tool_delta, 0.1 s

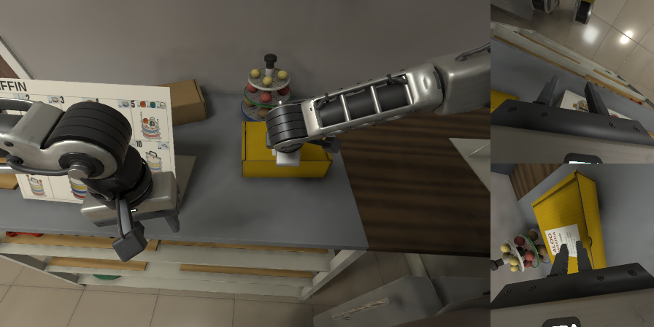R 109 398 388, 21 80 57, -1 58 -81, 16. L -153 364 159, 0 100 0, -98 0 -17, 50. Base. Head -10 50. Camera 511, 0 77 64, 100 0 0

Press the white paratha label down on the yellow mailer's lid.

R501496500492487498500 B500500500
